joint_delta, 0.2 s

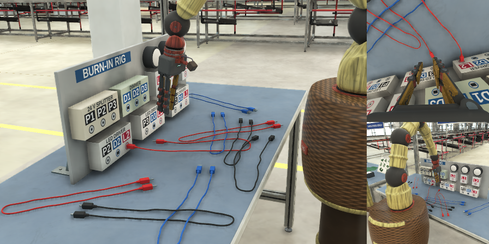R joints 12 22 29 92 -8 27 32, 630 -147 137, 16 -10 -98, 60 80 1, 30. Torso joints 274. Camera 572 1162 558, 1 -94 -35, -100 1 -4

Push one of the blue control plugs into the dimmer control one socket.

R547474520530463481581500
